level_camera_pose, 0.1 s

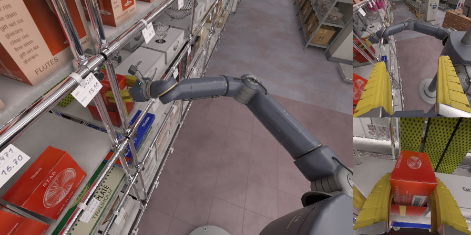R -223 485 547, -91 27 31, 32 -1 95, 79. L -36 302 -21, 49 40 77, 85 -3 -52, 110. Camera 635, 4 77 64, 100 -5 0
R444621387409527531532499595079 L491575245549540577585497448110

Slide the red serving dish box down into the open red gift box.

R444625387409527531532499595073
